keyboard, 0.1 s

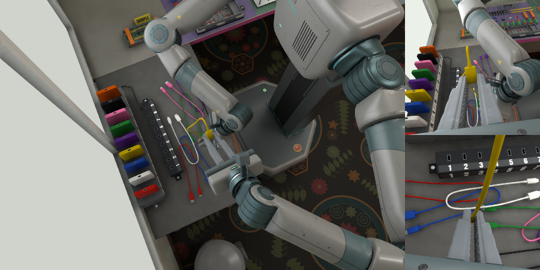R -1 1135 317, -43 90 -6, -15 0 99, 7. L 25 825 238, -36 58 73, 90 0 44, 16. Base. Camera 1226, 0 96 29, 100 0 0

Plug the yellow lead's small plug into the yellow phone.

R> a1 r4 w1 x7 L> a2 s4 q2 x16
